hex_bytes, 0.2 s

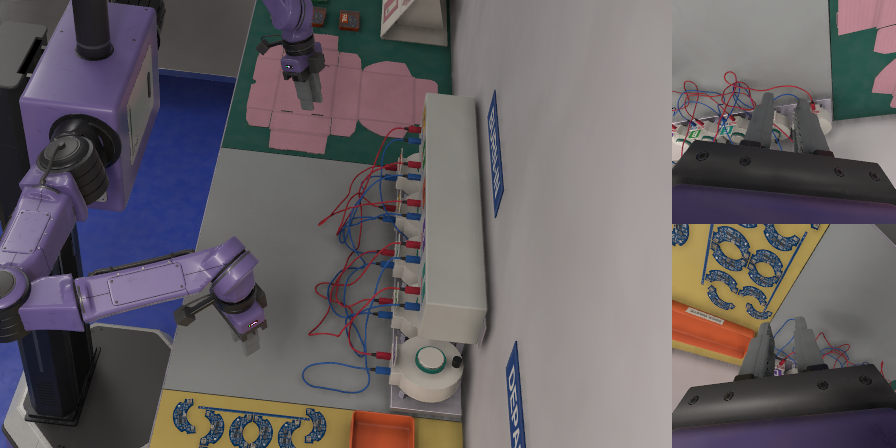R -35 1296 1032, 14 98 11, -59 0 81, 26. L 66 1299 1715, 27 95 -17, 51 1 86, 26. Base. Camera 2329, 6 70 71, 100 -9 0

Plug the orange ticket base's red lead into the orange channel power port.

800800800800800800B9985F8157E584C848856B96800800800
